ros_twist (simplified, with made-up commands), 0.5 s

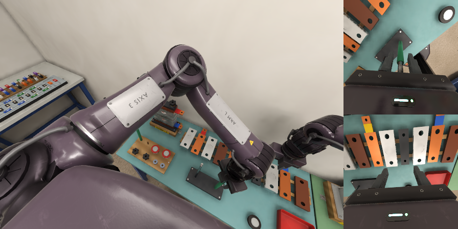R 517 -261 184, 0 0 -100, 0 -100 0, 65. L 348 -98 167, 1 -2 -100, -77 -64 0, 36. Base. Camera 124 34 779, 56 31 -77, 48 -88 0

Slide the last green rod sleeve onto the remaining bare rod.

right_twist: {linear: {x: 0.000, y: 0.000, z: 0.000}, angular: {x: 0.00, y: 0.00, z: 0.00}}
right_gripper: {position: 0.065}
left_twist: {linear: {x: 0.001, y: 0.013, z: 0.156}, angular: {x: 0.00, y: 0.00, z: 0.00}}
left_gripper: {position: 0.036}
cmd_vel: {linear: {x: 0.000, y: 0.000}, angular: {z: 0.000}}
